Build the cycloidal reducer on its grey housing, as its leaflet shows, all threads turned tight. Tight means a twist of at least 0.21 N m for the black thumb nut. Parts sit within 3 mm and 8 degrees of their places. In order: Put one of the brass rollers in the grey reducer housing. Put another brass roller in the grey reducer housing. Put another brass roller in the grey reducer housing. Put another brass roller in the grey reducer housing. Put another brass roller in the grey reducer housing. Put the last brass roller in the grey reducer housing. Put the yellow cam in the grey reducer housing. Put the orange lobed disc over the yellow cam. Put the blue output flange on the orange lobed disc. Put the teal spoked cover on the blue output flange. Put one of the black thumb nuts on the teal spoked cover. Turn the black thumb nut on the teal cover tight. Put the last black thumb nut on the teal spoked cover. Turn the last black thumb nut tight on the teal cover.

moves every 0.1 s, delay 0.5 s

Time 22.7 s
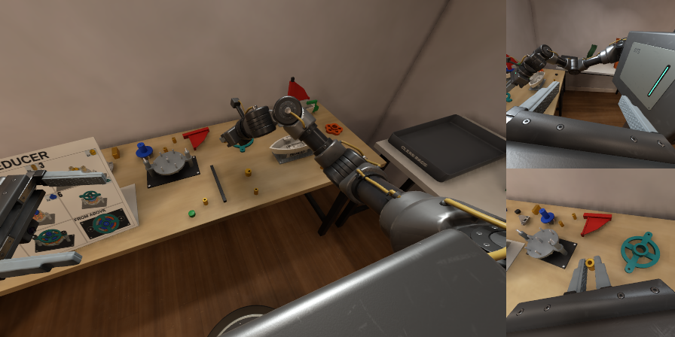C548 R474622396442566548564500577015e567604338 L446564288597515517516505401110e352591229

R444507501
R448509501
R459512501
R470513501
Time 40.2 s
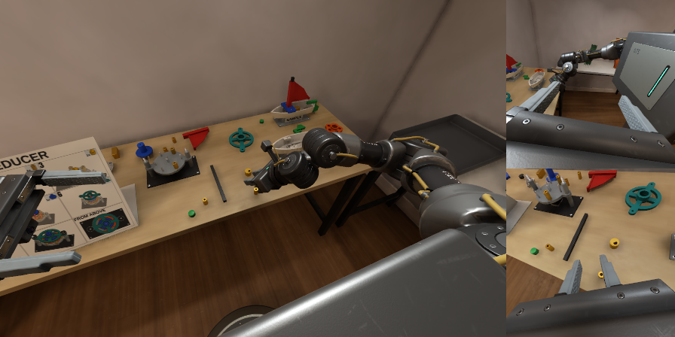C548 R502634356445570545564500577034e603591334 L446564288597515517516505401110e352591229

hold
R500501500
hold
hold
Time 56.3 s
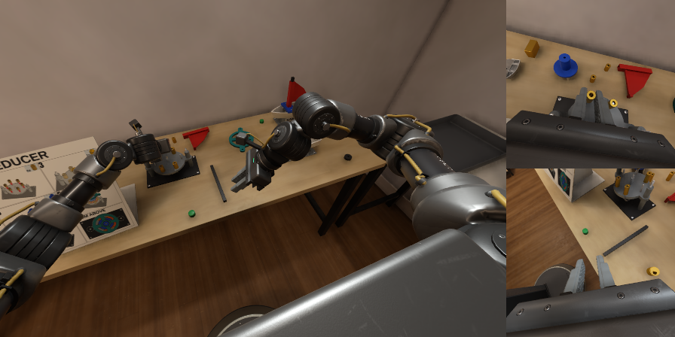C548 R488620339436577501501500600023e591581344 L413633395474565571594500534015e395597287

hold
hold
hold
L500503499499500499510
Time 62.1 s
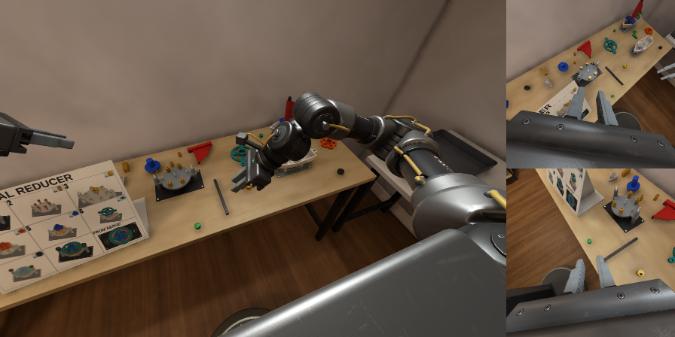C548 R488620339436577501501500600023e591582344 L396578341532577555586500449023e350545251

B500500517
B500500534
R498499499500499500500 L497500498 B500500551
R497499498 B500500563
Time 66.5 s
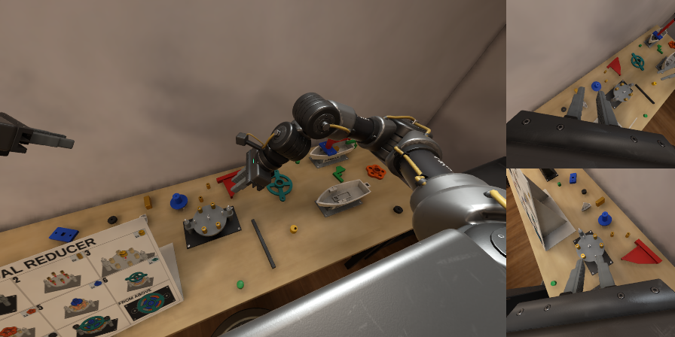C548 R488620339436577500501500600023e591582344 L396578341533577555586500449023e351545251

R490500512500503501500
R482502522500507502500
R476506528500511502500
R471512534500514503500
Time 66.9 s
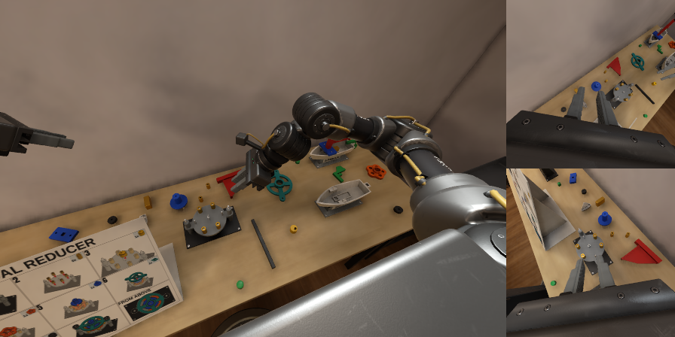C549 R488620339436577500501500600023e591582343 L396577341532577555586500449023e350545251

R468518538501516504500
R469526538501517504500
R471532536502517504500
R475538533502518504500
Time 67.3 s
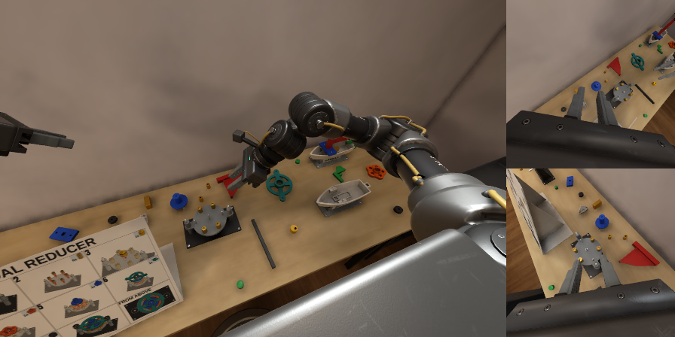C548 R484620345435576504507500600034e586583345 L396577341532577555586500449023e350545251

R477542531502518504500
R480545528502518503500
R482547525503518503500
R485546521503517503500
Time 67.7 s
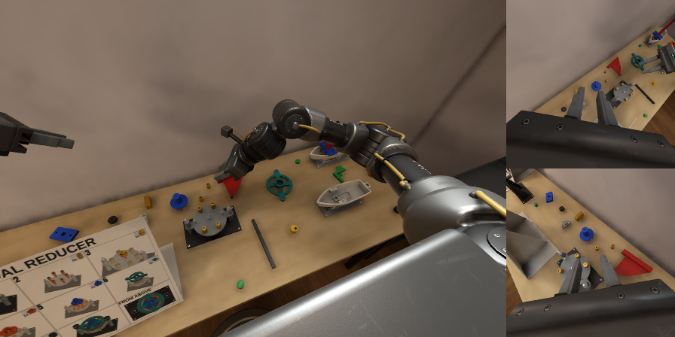C548 R474627357434573516524501597034e579589344 L396577341532577555586500449023e351545251

R488543518503515503500
R491535514502512503500
R494528510502509502500
R497520505
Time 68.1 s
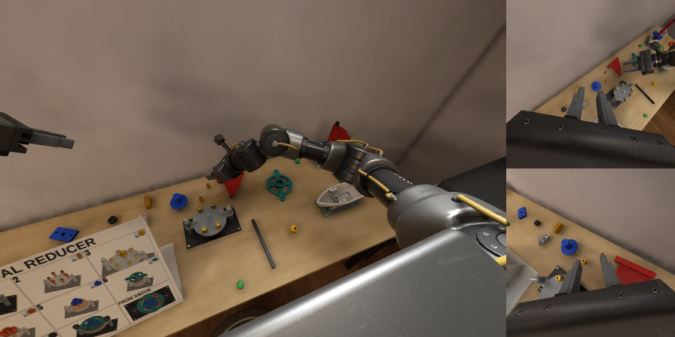C548 R464642370436570532545501589034e571601340 L396577341532577555586500449023e350545251

R499513502
R500508500
R500505500
hold
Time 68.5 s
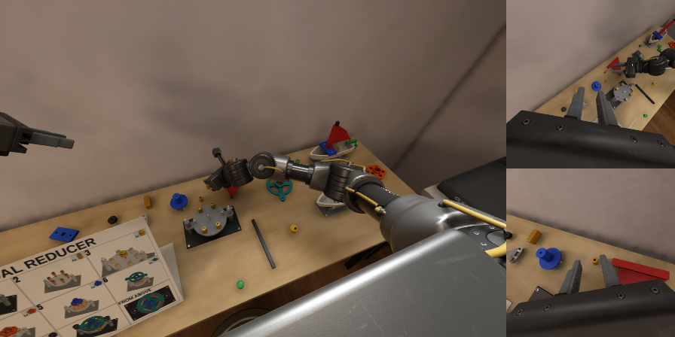C548 R459658377441567546562500579034e565611333 L396577341532577555586500449023e350545251

hold
hold
R498505501
R496510503
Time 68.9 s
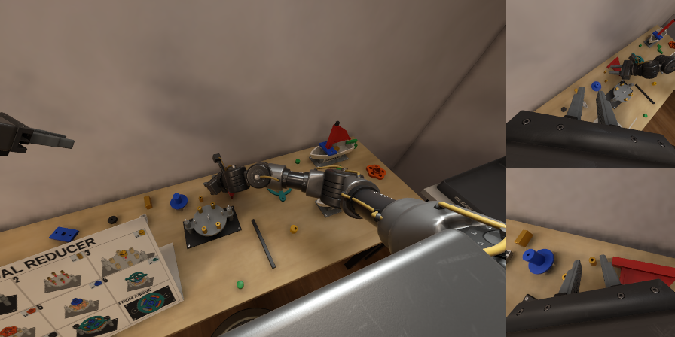C548 R459664378443566549565500576034e563614331 L396577341533577555586500449023e350545251

R494516505
R493518506
R493518506
R493515505500501500500
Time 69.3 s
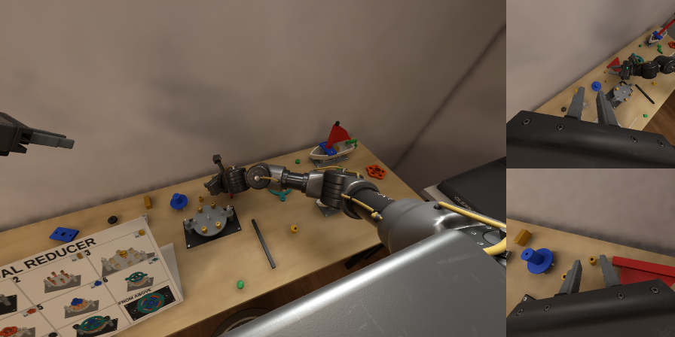C548 R459665378443566549565500576034e563614331 L396577341533577555586500449023e350545251

R495511504
R496508502
R499504502
hold
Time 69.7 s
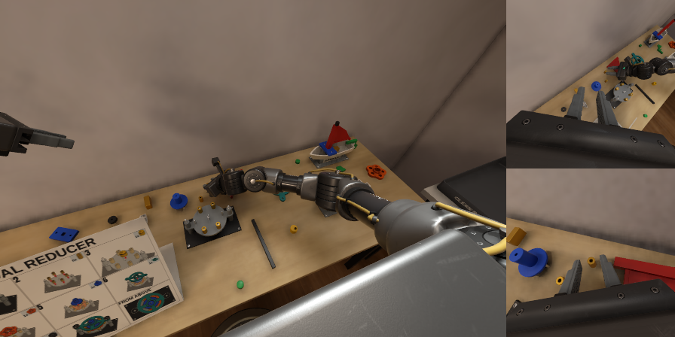C548 R456671380443566549565500576034e559615330 L396577341532577555586500449023e350545251

hold
R500500500
hold
R500500500500500500466
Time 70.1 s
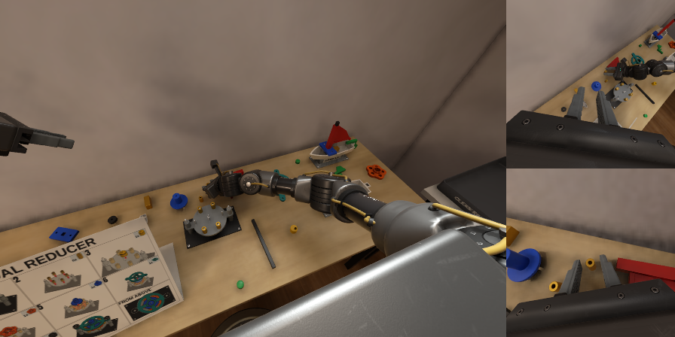C548 R454675382443566549565500576034e555616329 L396577341532577555586500449023e350545251

hold
hold
hold
hold
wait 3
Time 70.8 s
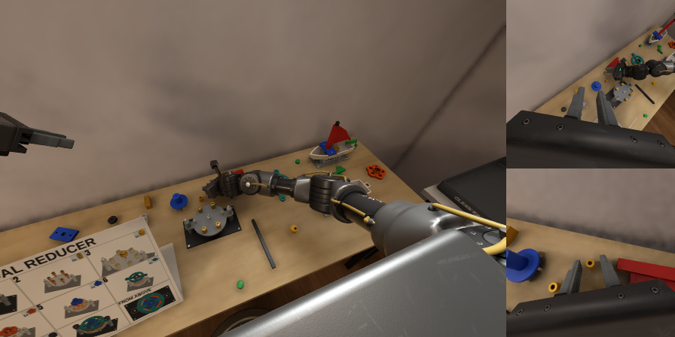C548 R454676382443566549565500576029e555616329 L396577341533577555586500449023e350545251

R500493495
R500484490500499500500
R499473483500494500500
R498466477500488500500
R498459470500483500500
R498455464500480500500
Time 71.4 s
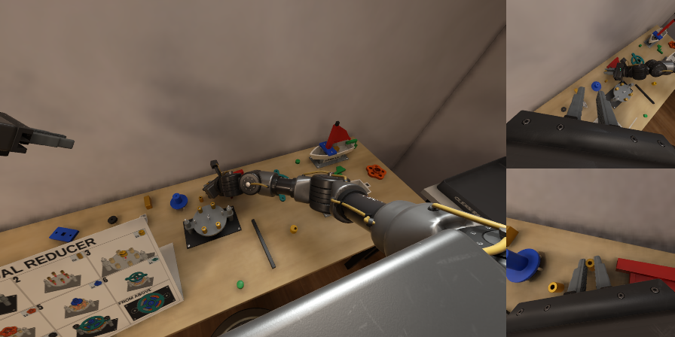C548 R454675382443566549565500576015e555616329 L396577341533577555586500449023e350545251

R497454460500479500500
R497458455499478500500
R497468449499478500500
R498480444499478500500
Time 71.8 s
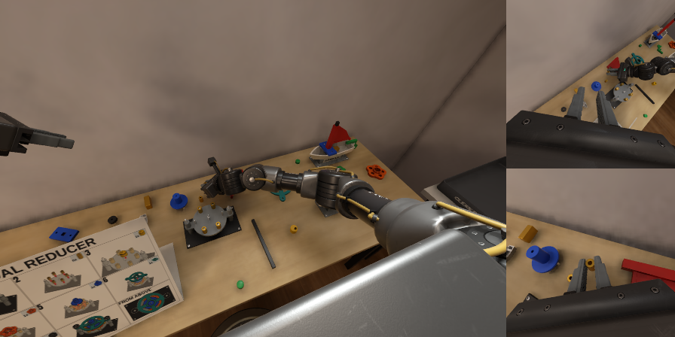C548 R454665375439566544558500582015e559614331 L396577341533577555586500449023e350545251

R499497443500479500500
R499508447500481500500
R499515457499485500500
R499516468499489500500
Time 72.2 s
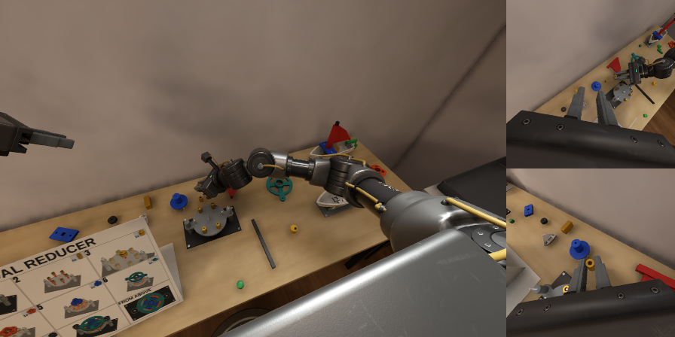C548 R452647357428565523531500595015e566605337 L396577341533577555586500449023e350545251

R500514483500494500500
R500512493
R500508499
R500505500
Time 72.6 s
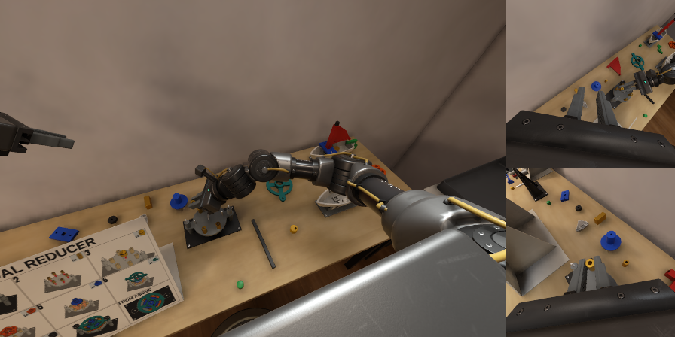C548 R451647339425566507509499600015e567606337 L396577341533577555586500449023e350545251

hold
hold
R500500500
hold
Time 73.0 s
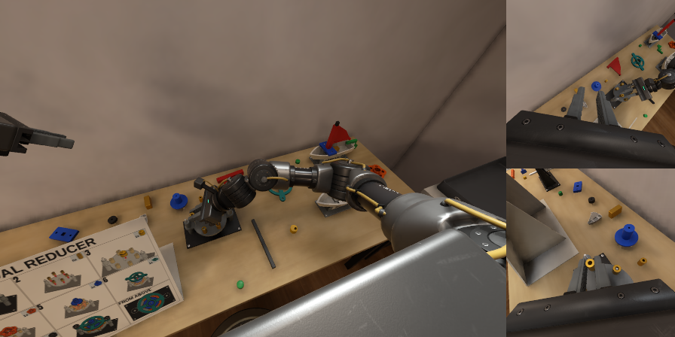C548 R451653333425566501501500600015e567609335 L396577341533577555586500449023e350545251

hold
R501502500
R501503499
R501505499
R500505500
R500507500
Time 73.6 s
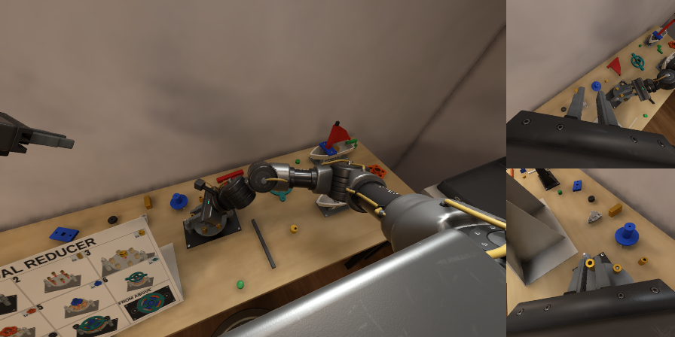C548 R451654333424566501501500600015e567610334 L396577341533577555586500449023e350545251

R500507500
R500509499
R500510500
R500511500
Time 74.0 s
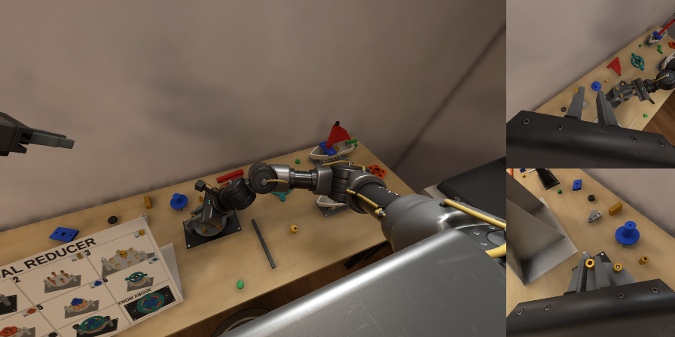C548 R451655332424565501501500600015e567610334 L396577341533577555586500449023e350545251

R500510500
R500507500
R500505500
hold
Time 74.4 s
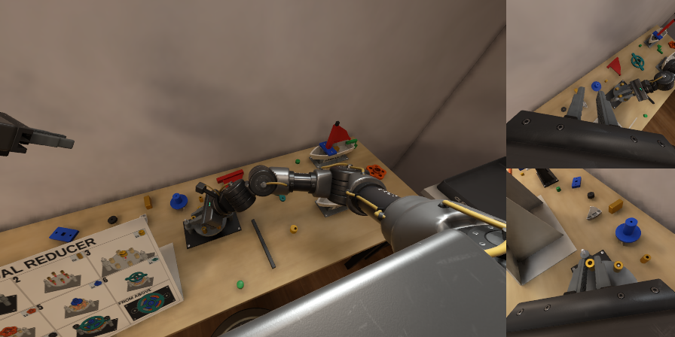C548 R451658332424566501501500600015e567612333 L396577341533577555586500449023e350545251

hold
hold
R500502500500500500510
R500502500500500500508
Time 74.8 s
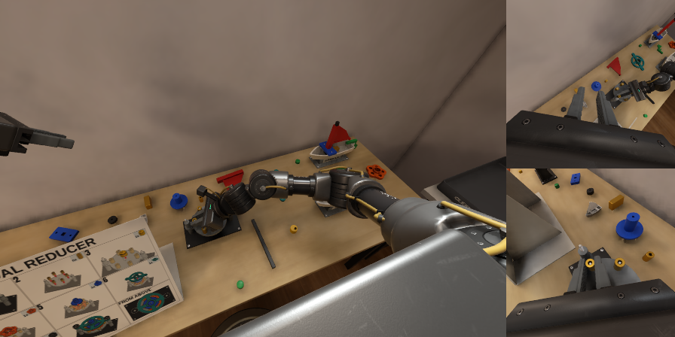C548 R451661333424565501501500600015e567613332 L396577341533577555586500449023e350545251

hold
hold
hold
hold
R500492500500500500511
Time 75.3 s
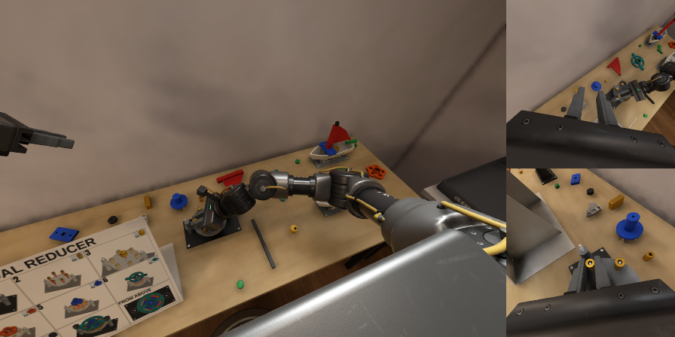C548 R451662333424565501501500600015e567614331 L396577341533577555586500449023e350545251

R500483501
R500473505500498499500
R501471511500495497500
R501477527500491496500
R501489542500487495500
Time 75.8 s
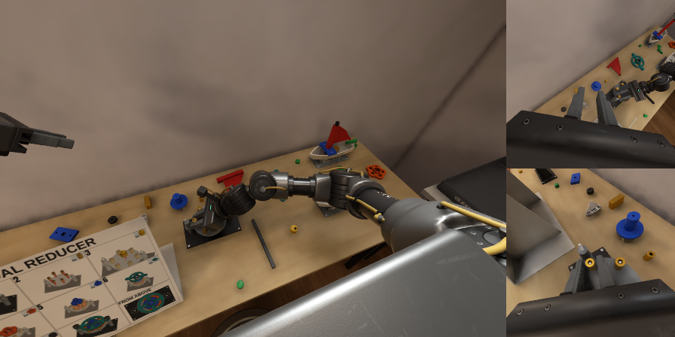C548 R451662333424565501501500600023e567614331 L396577341533577555586500449023e350545251

R501503551500486494500
R502512552501485494500
R502521546501486494500
R502523540501487495500
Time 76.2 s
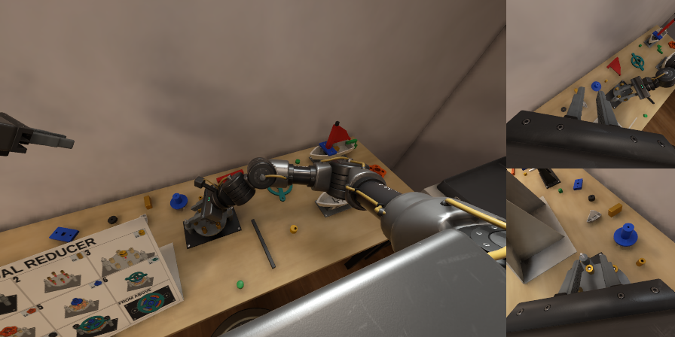C548 R451652335426567498497500600034e566608336 L396577341533577555586500449023e350545251

R502522531501491496500
R502519524501494497500
R502516514501497498500
R501512506
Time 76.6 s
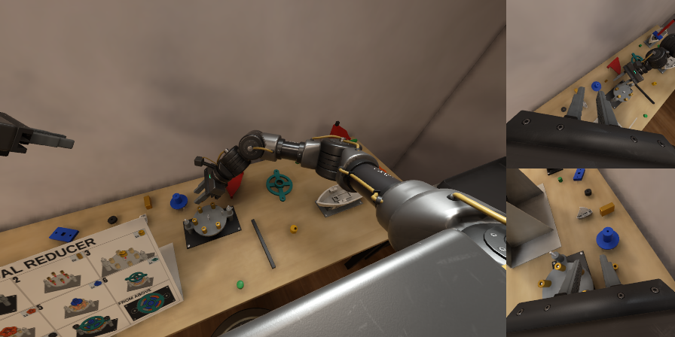C549 R452654354432572485479500598034e558596343 L396578341532577555586500449023e350545251

R501509501
hold
R500502500
hold
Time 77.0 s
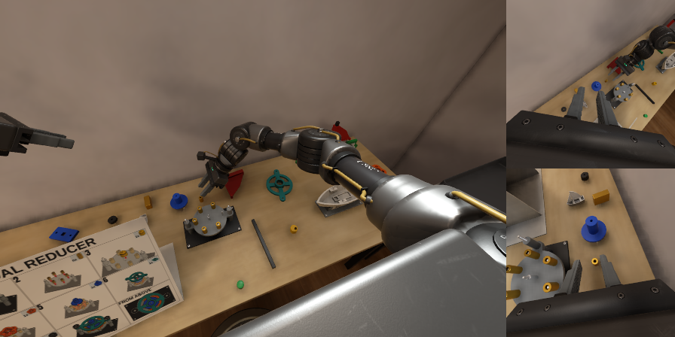C548 R453662365438575478467501594034e544590344 L396578341532577555586500449023e351545251

hold
hold
R498505499
R496510498
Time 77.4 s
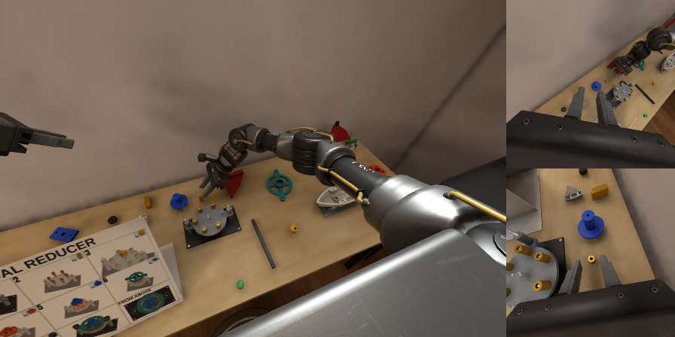C548 R453665366438575478467500594034e541590344 L396577341532577555586500449023e350545251

R493516496
R492518497
R493518496
R494515497
R495512498
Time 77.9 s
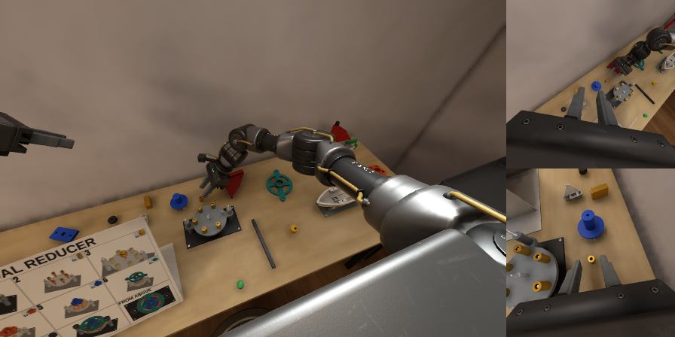C548 R453665366438575478467500594034e540590344 L396577341533577555586500449023e350545251

R496509499
hold
hold
hold
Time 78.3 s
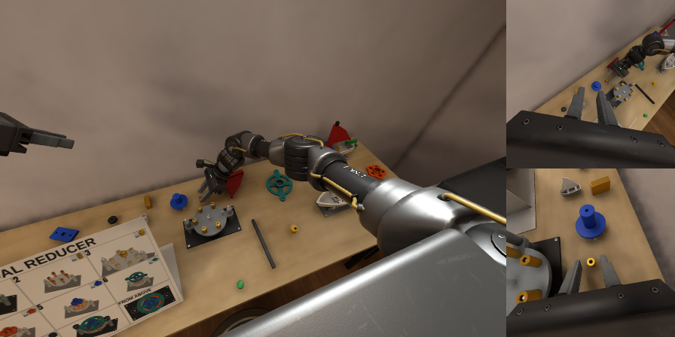C548 R450672365438575478467500594034e535593341 L396578341533577555586500449023e351545251

hold
R500500500500500500466
hold
hold
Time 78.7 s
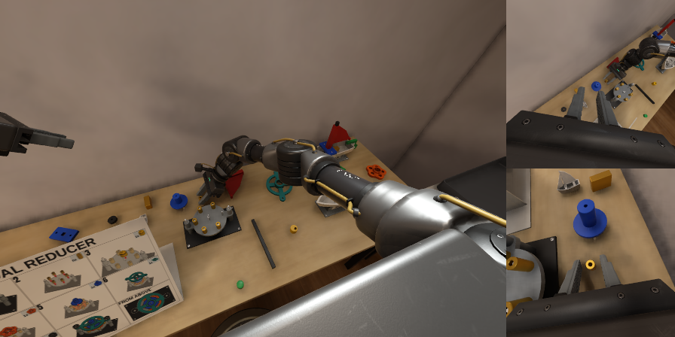C548 R448676364438575478467500594034e530594339 L396577341532577555586500449023e350545251

hold
hold
hold
hold
hold
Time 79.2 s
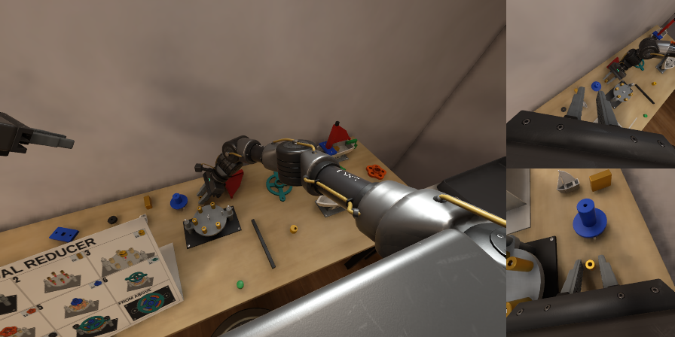C548 R448676364438575478467500594022e530594339 L396577341533577555586500449023e350545251

R503492497
R506483494
R512470491
R515460487
R519452484
R522449480e545491511
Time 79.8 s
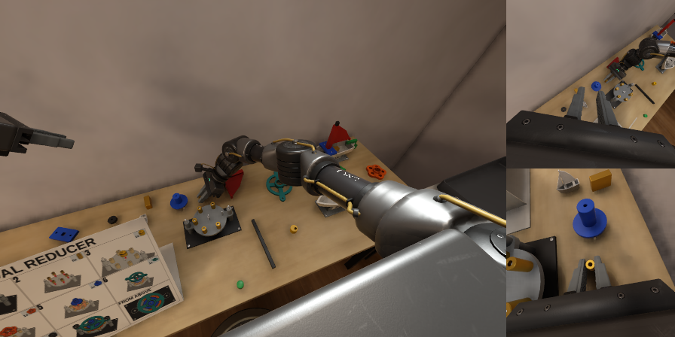C548 R448676364438575478467500594015e530594339 L396577341533577555586500449023e350545251

R526450475
R530458472
R535479468
R536500467
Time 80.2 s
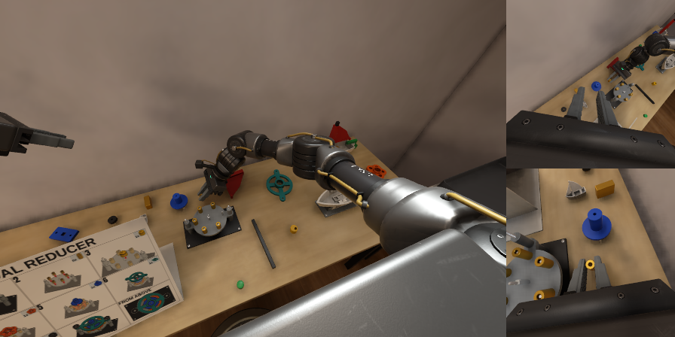C549 R452664360438576479467500594015e548591344 L396577341533577555586500449023e350545251

R531515471
R522517479
R512515488
R504513495
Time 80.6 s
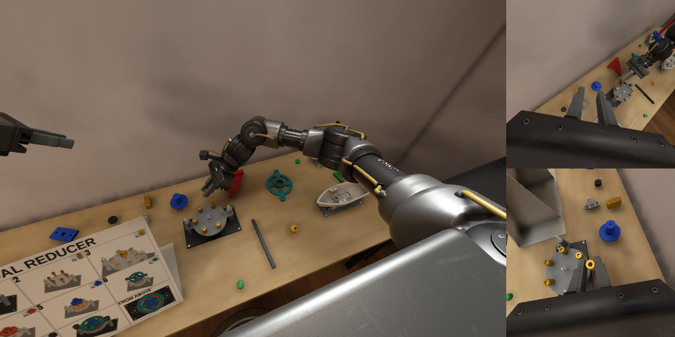C548 R461648352438576479467500594015e562589346 L396577341533577555586500449023e351545251

R501509499
R500506500
hold
hold
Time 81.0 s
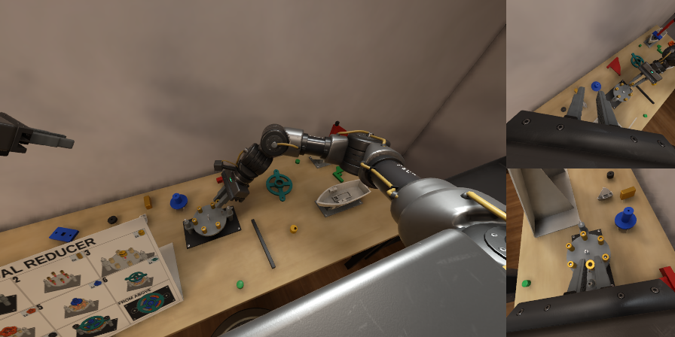C548 R472650341438575478467500594015e575593343 L396577341533577555586500449023e350545251

hold
hold
R500502500
R501504499
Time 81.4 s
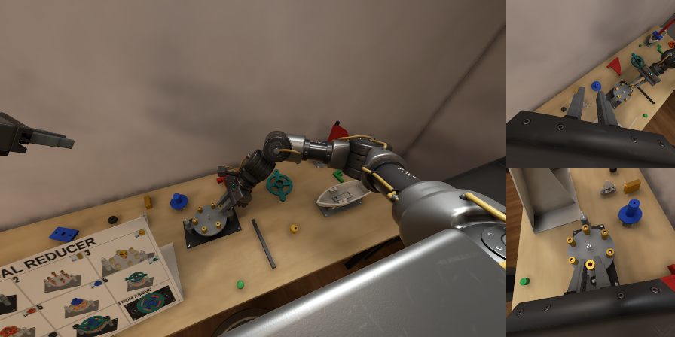C548 R474654340438575478467501594015e576596342 L396577341533577555586500449023e351545251

R501506499
R501506500
R500506500
R499507499
R500509499
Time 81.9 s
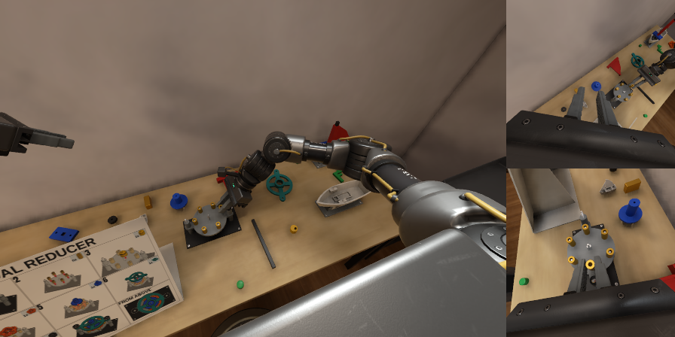C548 R474654340438575478467500594015e576596342 L396577341533577555586500449023e350545251

R500510500
R500510500
R500509500
R500507500
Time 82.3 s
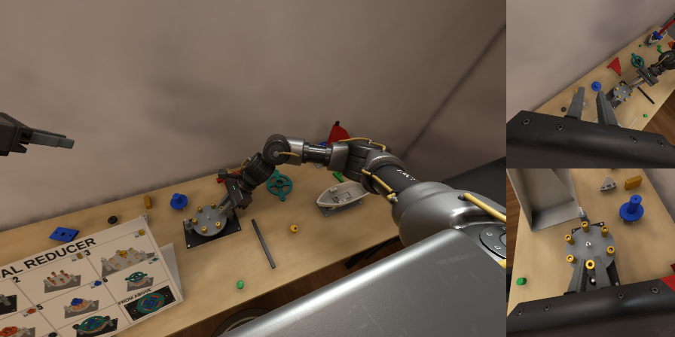C548 R474657340438575478467500594015e576597341 L396577341533577555586500449023e350545251

R500505500
hold
hold
hold
